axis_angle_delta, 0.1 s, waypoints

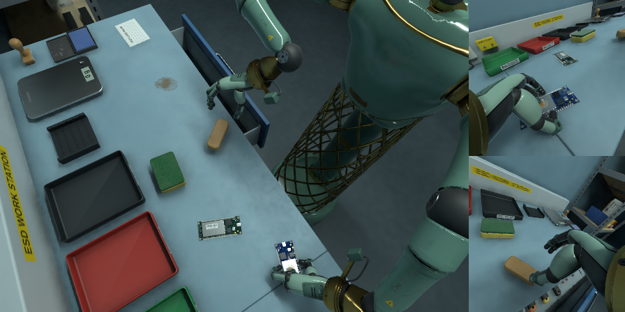R 415 -153 117, 30 10 -95, 61 -79 11, 55, tips 12 6 105, 17 73 106, 4 73 105. L 463 224 -1, -17 -50 -85, -95 33 0, 25, tips 14 -13 91, 13 -65 91, 5 -37 59. Camera 602 178 645, -24 -36 -90, -85 52 2

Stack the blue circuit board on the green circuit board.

right position: 0.0 0.1 0.0; rotation: 0.14 0.43 0.89 0.9; gripper: 5.5; thumb: 0.0 -0.1 0.0; index: 0.0 0.0 0.0; middle: 0.0 0.0 0.0
left position: 0.0 0.0 1.0; rotation: -0.69 -0.69 -0.21 0.4; gripper: 1.0; thumb: 0.0 -0.4 -0.1; index: 0.0 0.5 -0.1; middle: 0.0 0.0 -0.3
